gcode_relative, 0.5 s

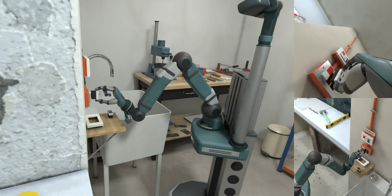R 643 240 150, 95 32 3, -4 4 100, 25, tips 15 20 124, 15 74 125, 7 44 64. Base. Camera 290 1027 437, 14 -93 -33, -98 -16 6

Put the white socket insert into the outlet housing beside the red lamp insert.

G91 G1 X7.4 Y4.1 Z0.3 A0.4 B1.9 C1.1 S9.0
